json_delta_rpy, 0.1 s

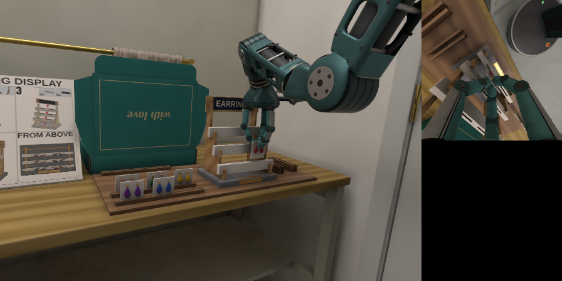R 511 -47 119, -5 0 -100, -58 82 3, 2, tips 0 -9 152, 9 5 153, -7 4 152. Base. Camera -99 390 254, 89 -42 -19, -42 -90 6

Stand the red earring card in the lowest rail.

{"arm": {"position": {"x": 0.1, "y": -0.1, "z": -1.0}, "grip": 0.00}}
